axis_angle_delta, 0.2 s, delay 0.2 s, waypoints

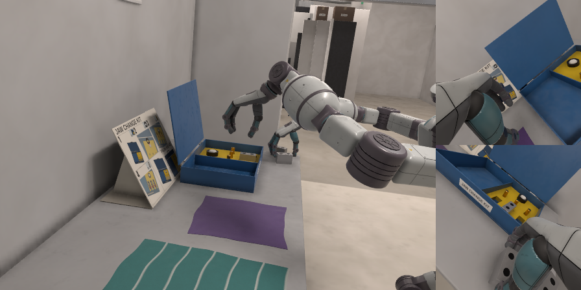R 729 -444 51, -7 -1 -100, 97 23 -7, 75, tips 21 7 153, 34 103 154, 9 103 155. L 897 68 264, 9 -2 -100, -98 18 -9, 50, tips 21 -23 153, 34 -93 154, 9 -93 155. Base. Camera 756 1460 598, 15 -95 -27, -98 -18 8

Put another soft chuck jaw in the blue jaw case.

right position: 0.0 0.0 0.1; rotation: -0.89 -0.15 -0.43 0.4; gripper: 5.6; thumb: 0.2 2.9 -0.2; index: -0.2 -1.4 -0.1; middle: 0.0 -1.3 -0.3
left position: -0.1 -0.1 0.1; gripper: 5.0; thumb: 0.0 0.0 0.0; index: 0.0 0.0 0.0; middle: 0.0 0.0 0.0
base: 0.0 0.0 0.0
